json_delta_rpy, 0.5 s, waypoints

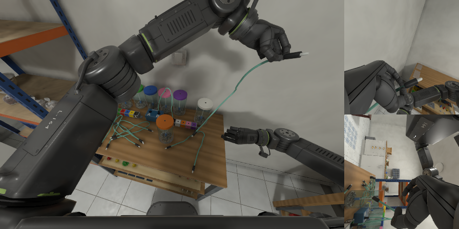R 398 -229 238, 62 62 -47, -45 78 43, 16, tips 14 20 90, 14 59 91, 5 36 62, -8 34 55, -18 33 50. L 413 -273 548, -71 -41 -58, -50 87 0, 0, tips 14 -30 91, 16 -44 93, 5 -38 52, -8 -37 47, -18 -35 43. Base. Head 0 49. Camera 132 -4 673, 66 0 -75, 0 -100 0

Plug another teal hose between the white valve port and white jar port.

{"right": {"position": {"x": 0.2, "y": 0.8, "z": 0.1}, "rotation": {"roll": -0.1, "pitch": 0.0, "yaw": 0.0}, "grip": 0.20, "thumb": {"thumb_x": 0.2, "thumb_y": -0.7, "thumb_z": 0.2}, "index": {"index_x": -0.4, "index_y": 0.7, "index_z": -0.2}, "middle": {"middle_x": 0.0, "middle_y": 0.3, "middle_z": -0.3}, "ring": {"ring_x": 0.0, "ring_y": 0.5, "ring_z": -0.3}, "little": {"little_x": 0.6, "little_y": 0.4, "little_z": -0.7}}, "left": {"position": {"x": 0.4, "y": -1.8, "z": 0.5}, "rotation": {"roll": -0.1, "pitch": -0.1, "yaw": 0.2}, "thumb": {"thumb_x": 2.0, "thumb_y": -15.2, "thumb_z": -8.2}, "index": {"index_x": 2.8, "index_y": 15.8, "index_z": -11.2}, "middle": {"middle_x": 0.0, "middle_y": -0.2, "middle_z": 0.0}, "ring": {"ring_x": 0.1, "ring_y": -0.1, "ring_z": -0.5}, "little": {"little_x": 0.0, "little_y": 0.1, "little_z": 0.2}}, "base": {"forward": 0.0, "left": 0.1, "turn_left": 0.0}, "head": {"pan": 0.1, "tilt": 0.0}}
